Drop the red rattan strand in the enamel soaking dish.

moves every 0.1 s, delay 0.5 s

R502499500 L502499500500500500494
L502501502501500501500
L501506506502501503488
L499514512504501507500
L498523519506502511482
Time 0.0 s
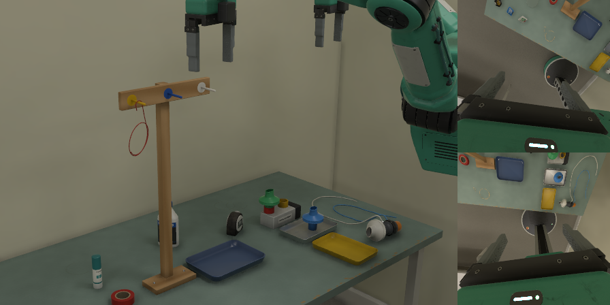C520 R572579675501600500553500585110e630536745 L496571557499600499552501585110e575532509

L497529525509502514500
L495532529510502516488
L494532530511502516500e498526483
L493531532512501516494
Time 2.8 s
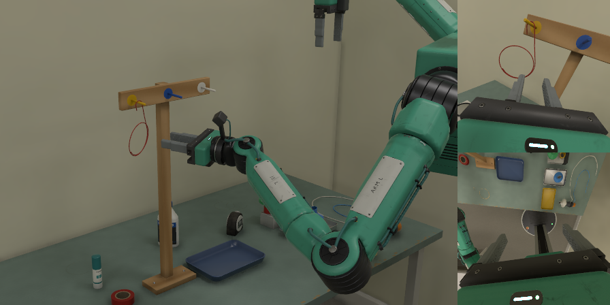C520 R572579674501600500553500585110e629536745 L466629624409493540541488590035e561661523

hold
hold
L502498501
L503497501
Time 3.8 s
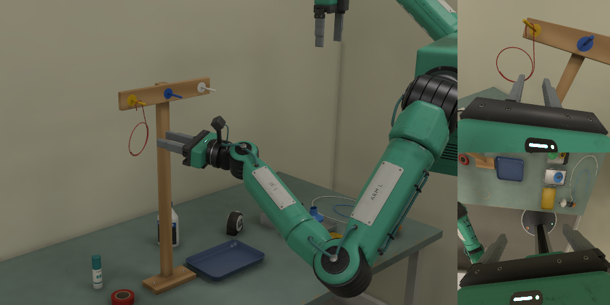C520 R572579675501600500553500585110e629536745 L464629625408487538540487591035e563668531

L483492506e483493511
L482492507e484494512
R502500501 L485495506e487496511
L489496505
L493497504
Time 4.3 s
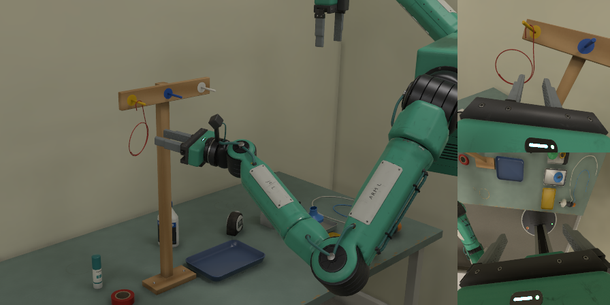C520 R572579674501600500553500585110e629536745 L462628626408487538540487591035e562667532

hold
L500498501
hold
L502499500500500500464
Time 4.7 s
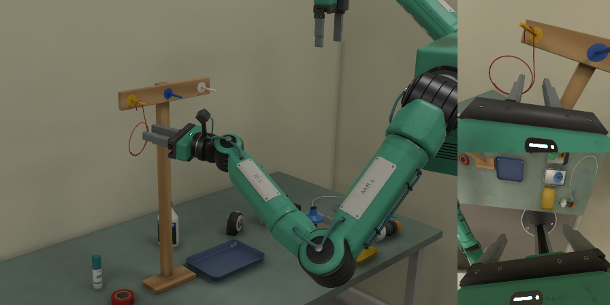C520 R572579675501600500553500585110e629536745 L454626628408487537539487591035e556665536

L502499500
hold
hold
hold
hold
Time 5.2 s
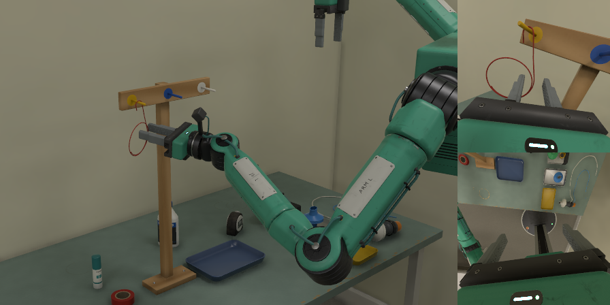C520 R572579675501600500553500585110e629536745 L452625629408487537539487591035e554665538

hold
L503494499
L506491496
L511491490
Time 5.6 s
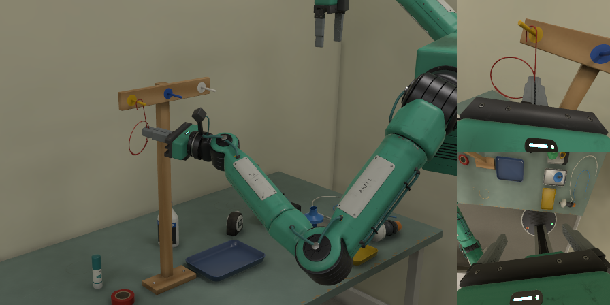C520 R572579675501600500553500585110e629536745 L452625629408487537539487591001e554665538

L517494484
L520496479
L521498479e514495476
L517499483e511495481
L512498489e507497488
